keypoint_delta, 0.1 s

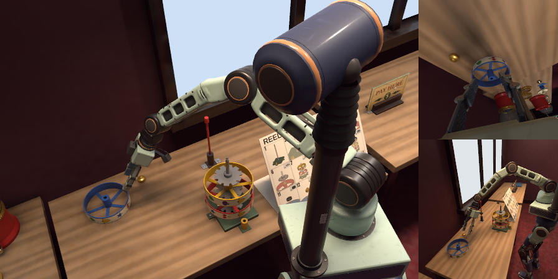R -368 1035 930, -52 85 -5, 8 -1 -100, 60. Base. Camera 1166, -5 68 73, 100 7 0

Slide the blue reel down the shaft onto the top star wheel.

R467531499485491498488492498 B500500500
